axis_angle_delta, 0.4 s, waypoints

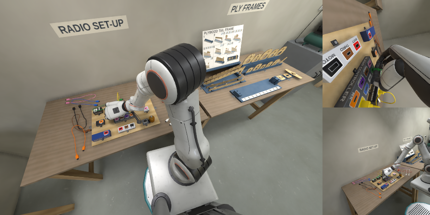R 512 361 42, 59 23 -77, -22 97 12, 0, tips 25 52 153, 28 81 156, 9 64 89, -14 62 79, -31 59 72. Base. Camera 12 138 715, 57 -14 -81, -25 -97 0

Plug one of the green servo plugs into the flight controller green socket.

position: -0.2 -0.1 -0.7; rotation: -0.04 0.16 -0.99 13.7; gripper: 0.1; thumb: 0.2 2.2 -1.1; index: 0.2 -2.1 -1.2; middle: 0.0 0.0 0.0; ring: 0.0 -0.1 0.0; little: 0.1 0.0 0.0
base: 0.0 -0.1 0.0
